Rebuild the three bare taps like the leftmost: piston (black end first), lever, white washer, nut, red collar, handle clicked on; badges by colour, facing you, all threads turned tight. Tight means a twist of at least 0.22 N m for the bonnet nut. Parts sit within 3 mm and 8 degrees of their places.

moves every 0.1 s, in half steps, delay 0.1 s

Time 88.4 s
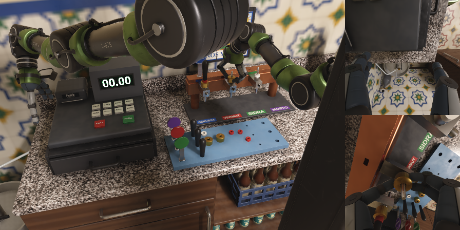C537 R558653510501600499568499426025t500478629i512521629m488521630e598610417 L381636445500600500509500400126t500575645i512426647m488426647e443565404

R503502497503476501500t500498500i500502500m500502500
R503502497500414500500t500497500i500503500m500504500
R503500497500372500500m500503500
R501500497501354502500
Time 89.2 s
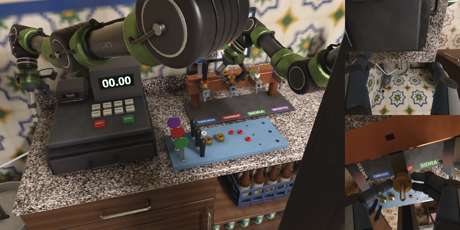C537 R558654509502600500598498517033t500475629i512524630m488524630e599603427 L381636445500600500509500400126t500575645i512426647m488426647e443565404

R498494496497392503500t500504499i500499500m500498500
R500494496499446503500t500512494i500492497m500492497
R503496497499522503500t500515490i500489495m500490494
R504496498500586500500t500510494i500492497m500492496
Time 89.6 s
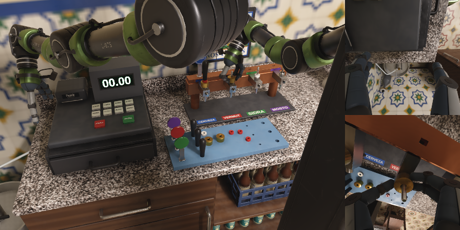C537 R558654509500600500575500566026t500479628i512522629m488522630e595592437 L381636445500600500509500400126t500575645i512426647m488426647e443565404

R504496498500628500500t500509496m500491497
R503496497501648502500i500493498
R503496497501654502500t500510496i500492498
R503496497502656504500t500511495i500492497m500490496
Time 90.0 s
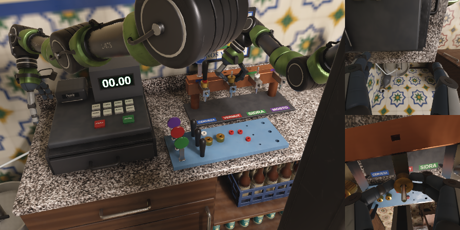C537 R558654510502600500600498504025t500479628i512521630m488521630e598602428 L381636445500600500509500400126t500575645i512426647m488426647e443566404

R503496497502656504500m500491496
R503496497503648503500t500508497i500494498m500494497
R501496497503608503500t500503499i500498499m500498499
R501496497503556503500t500499500i500501500m500501500
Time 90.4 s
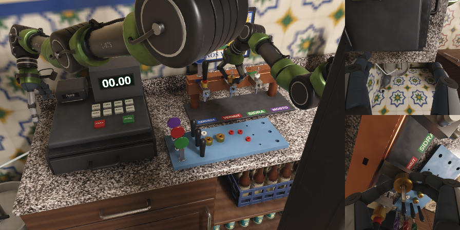C537 R558654510501600498569498428025t500478629i512521630m488521630e598610417 L381636445500600500509500400126t500575645i512426647m488426647e443566404

R503496497503480503500t500498500i500503500m500503500
R503498497503416501500t500498499i500503500m500504500
R503498497502372499500m500503500
R501500497501354502500t500500499
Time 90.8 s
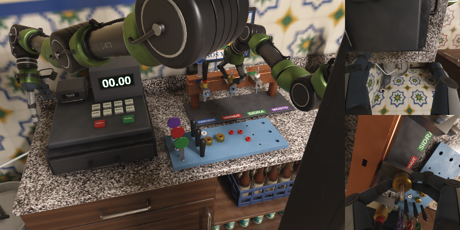C537 R558654509501600499578499437032t500475629i512523630m488524631e599611416 L381636445500600500509500400126t500575645i512426647m488426647e443566404

R502498499502348504500
R500496500500346504500
R502494499500344504500
R501494497499352503500t500503501i500496500m500496500
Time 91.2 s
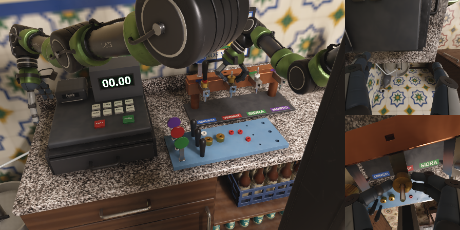C537 R558654509501600500598499517032t500475628i512524630m488525631e599603427 L381636445500600500509500400126t500575645i512426647m488426647e443565404

R500494496499392503500t500499501i500499500m500499500
R499496494499446503500t500506498i500495498m500495498
R500496496499522503500t500516491i500488495m500488495
R503498497500586500500t500519488i500485493m500485493
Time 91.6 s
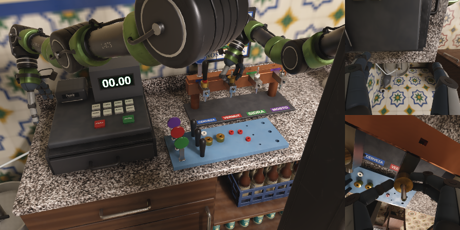C537 R558654509500600500575500566028t500477628i512522630m488522630e595592437 L381636445500600500509500400126t500575645i512426647m488426647e443565404

R504498498500628500500t500516491i500486494
R503496497500648500500t500514492m500486494
R503496497499654503500t500513494i500488496m500487495
R503496497502656504500t500512494i500489495m500488495
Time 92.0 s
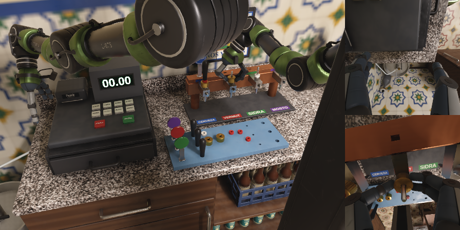C537 R558654510502600500600498504025t500479627i512521630m488521630e598602429 L381636445500600500509500400126t500575645i512426647m488426647e443566404

R503496497502656504500t500511495i500490496m500489495
R503496497504648505500t500508497i500493497m500492497
R501496497504608505500t500503499i500498499m500497499
R501496497505556502500t500500499i500501500m500501500
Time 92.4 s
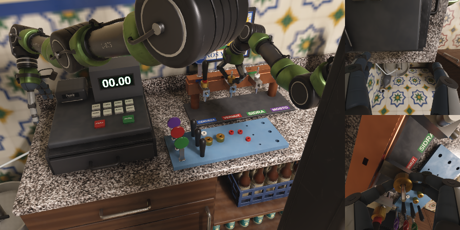C537 R558654510501600498569498428025t500478628i512520630m488521630e598610417 L381636445500600500509500400126t500575645i512426647m488426647e443566404

R501498497503480501500t500498499i500503500m500503500
R503498497502416499500t500498499i500503500m500504500
R504498498500372500500m500503500
R501498497501352502500
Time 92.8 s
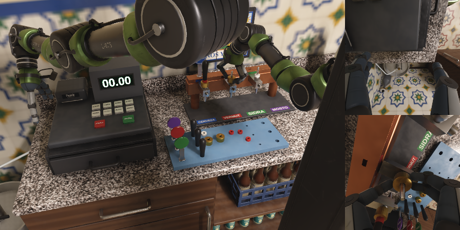C537 R558654509501600499577499437031t500475628i512523630m488523631e599611416 L381636445500600500509500400126t500575645i512426647m488426647e443565404

R502496499502346504500
R502496499502346504500t500501500
R502496499500346504500
R499496498500352504500t500498502i500497500m500496500
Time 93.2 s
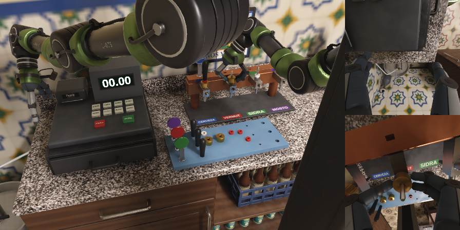C537 R558654509502600500598498517032t500475627i512524630m488524631e599603427 L381636445500600500509500400126t500575645i512426647m488426647e443565404

R500494496497392503500t500505499i500495498m500495498
R499494494499446503500t500516492i500487494m500487494
R502496495498522501500t500525483i500481490m500481490
R501498497500586500500t500519487i500483492m500483491
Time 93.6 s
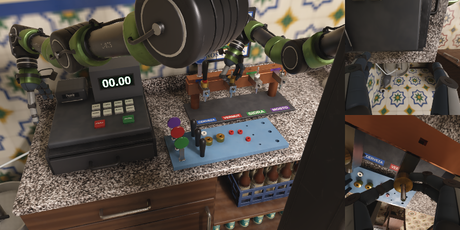C537 R558654510500600500575500566026t500478627i512521629m488521630e595592437 L381636445500600500509500400126t500575645i512426647m488426647e443565404

R503496497500628500500t500516491i500485494m500484493
R503496497501648502500t500514493i500486495m500486494
R503496497500654504500t500513494i500487495
R501498497500656504500t500513494i500488495m500487494
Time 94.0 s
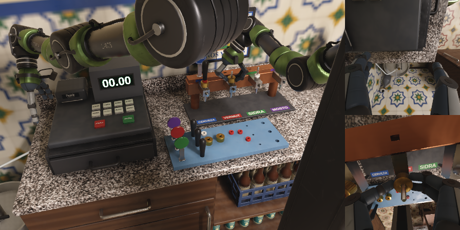C537 R558654510502600500599498515025t500479627i512521630m488521630e598602428 L381636445500600500509500400126t500575645i512426647m488426647e443566404

R501498497502656504500t500512494i500489495m500489494
R501496497503648503500t500511495i500490496m500490495
R501496497506606504500t500510496i500491496
R501496497506560504500m500491496
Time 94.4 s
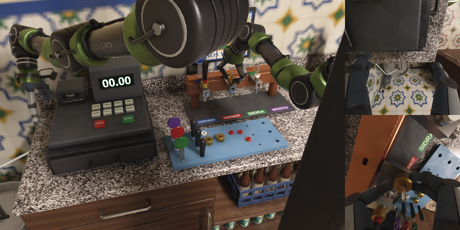C537 R558654510501600498569498427025t500478627i512520630m488521630e598610417 L381636445500600500509500400126t500575645i512426647m488426647e443566404

Rt500509496i500492496
Rm500492496
Rt500509496
Rt500508497i500493497
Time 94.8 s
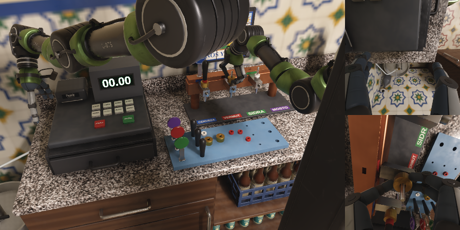C537 R558654510500600500555500417026t500478628i512520630m488521630e598612414 L381636445500600500509500400126t500575645i512426647m488426647e443565404

hold
R501498497500500500500t500504498i500496498m500496498
R501498497500502500500t500500499i500499500m500500501
R501498497500476500500t500499500i500501500m500502500
R503498497500430500500t500497500i500503500m500503500
R503498497500386500500t500498500
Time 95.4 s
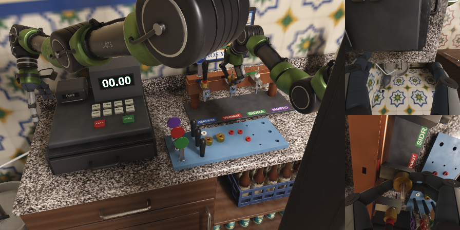C537 R558654510500600500557500418028t500476628i512521631m488521631e598611415 L381636445500600500509500400126t500575645i512426647m488426647e443565404

R504498498500360500500
R502498499501348502500
R503496501502346504500t500501500i500501500m500501500
R502496499500344504500i500502500m500502500
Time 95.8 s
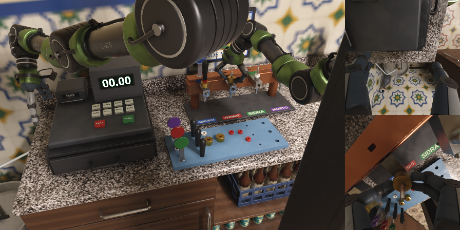C537 R558654509502600499597498474032t500474628i512523630m488523630e599607422 L381636445500600500509500400126t500575645i512426647m488426647e442565404

R501496497500346504500t500500501
R500494496499370503500t500501500i500498499m500498499
R499494494499416503500t500511495i500490496m500490496
R500496496499484503500t500521487i500482492m500482492
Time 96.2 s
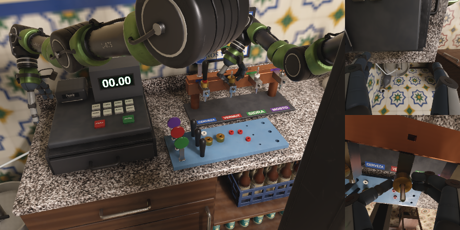C537 R558654510501600501583499555033t500475629i512525630m488525630e596595435 L381636445500600500509500400126t500575645i512426647m488426647e443565404

R501498497500558500500t500525481i500479489m500479489
R502498499500612500500t500520486i500482491m500482491
R503498497501640502500t500517490i500484493m500483493
R503496497500650504500t500514493i500486495m500485494
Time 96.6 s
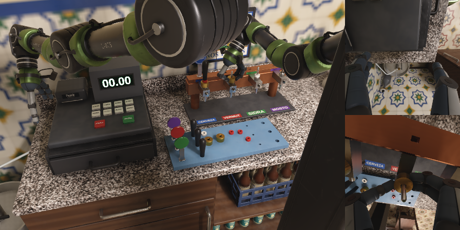C537 R558654510502600501590498544025t500479626i512521629m488522629e597597433 L381636445500600500509500400126t500575645i512426647m488426647e443566404

R503496497500654504500
R503498497500656504500t500514493i500487494m500486494
R503498497502656504500t500513493i500488494m500487494
R501498497504630505500t500507497i500494498m500493498
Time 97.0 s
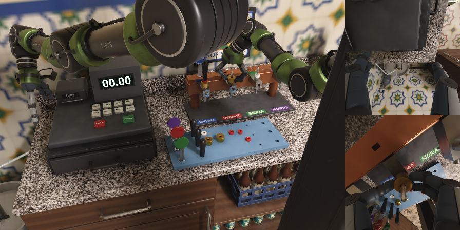C537 R558654510502600499592498461025t500478627i512520630m488521630e599608421 L381636445500600500509500400126t500575645i512426647m488426647e443566404

R501496497506586504500t500501500i500500501m500500501
R500498496503518503500t500499500i500502500m500502500
R500498496503444501500t500498500i500502500m500503500
R503500497500390500500t500499499
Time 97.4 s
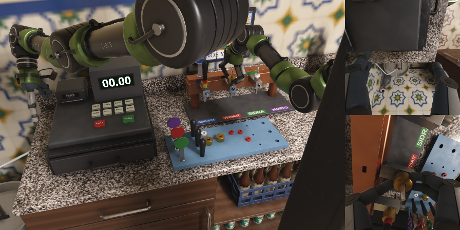C537 R558654510500600499559499419027t500477628i512521631m488521631e598611415 L381636445500600500509500400126t500575645i512426647m488426647e443566404

R504498498501360502500
R502498499502350504500
R502496499502346504500
R502496499502346504500t500501499
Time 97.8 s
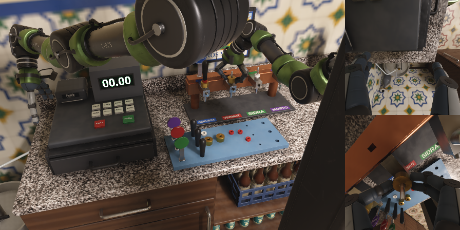C537 R558654509502600499597498474031t500475627i512522630m488524630e599607422 L381636445500600500509500400126t500575645i512426647m488426647e443565404

R501494497500344504500
R500494496499370503500t500500501i500498499m500498499
R500494496497416503500t500511496i500490496m500490496
R500496496499484503500t500521488i500482491m500482491
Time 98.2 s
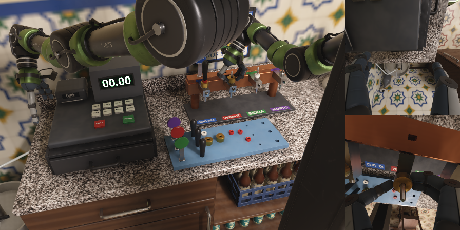C537 R558654510501600501583499556031t500476627i512522630m488524630e596595435 L381636445500600500509500400126t500575645i512426647m488426647e443565404

R501498497500558500500t500524483i500479489m500480490
R503498497500612500500t500520486i500481490m500482491
R503496497500640500500t500519489i500481491m500482492
R503496497500650504500t500517491i500483492m500483493
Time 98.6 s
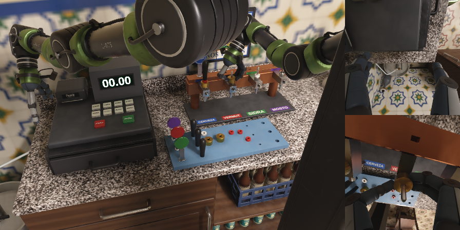C537 R558654510501600501585499552025t500479626i512521630m488522629e597597433 L381636446500600500509500400126t500575645i512426647m488426647e443566404

R503496497500654504500t500516492i500484493m500484494
R503496497502656506500t500515493i500485493m500486494
R503498497502656504500t500514493i500486493m500487494
R501496497504630505500t500508497i500493497m500493497
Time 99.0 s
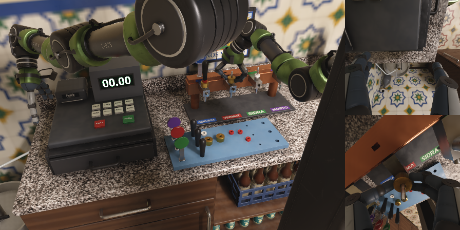C537 R558654510502600499592498461025t500478627i512520630m488521630e599608421 L381636445500600500509500400126t500575645i512426647m488426647e443566404

R501496497504584505500t500501500i500501500m500501500
R501498497503516503500t500499500i500502500m500502500
R501498497503444501500t500498499i500503500m500503500
R503500497502392499500m500502500
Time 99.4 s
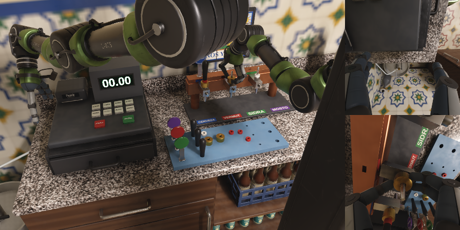C537 R558654510500600499559500419028t500477628i512521631m488521630e598611415 L381636445500600500509500400126t500575645i512426647m488426647e443566404

R504498498501362502500
R502498499501350502500
R502496499502346504500
R502496499502344504500t500501500
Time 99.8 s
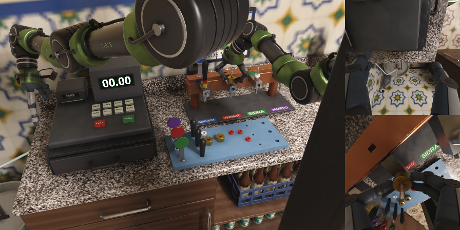C537 R558654509502600499597498474031t500475627i512523631m488523630e599607422 L381636445500600500509500400126t500575645i512426647m488426647e443565404

R501496497500344504500
R500494496499370503500t500500501i500498499m500498499
R499494494497416503500t500509497i500490496m500491496
R500496496498484501500t500519489i500483491m500483492
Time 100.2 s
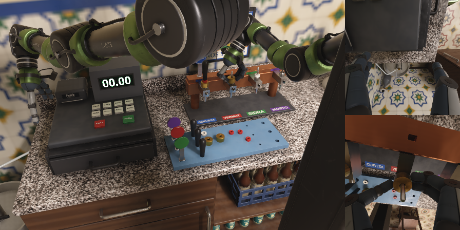C537 R558654510501600501583499556031t500475627i512523631m488523630e596595435 L381636445500600500509500400126t500575645i512426647m488426647e443565404

R501498497500558500500t500522486i500481490m500481491
R501496497500612500500t500519488i500482491m500483492
R503496497501640502500t500518490i500483492
R503496497500652504500t500516491i500484493m500484493
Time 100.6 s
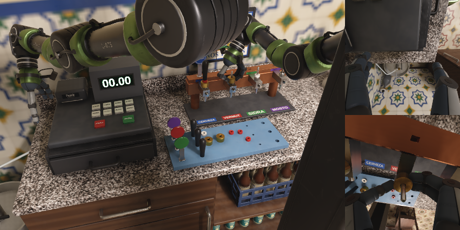C537 R558654510502600501590498544025t500478626i512520630m488521629e597597433 L381636445500600500509500400126t500575645i512426647m488426647e443566404

R501496497500656504500t500515492i500485493
R501496497502656504500t500514493i500486494m500486494
R501496497502656504500t500513494i500487494
R501496497504630505500i500488494m500487494
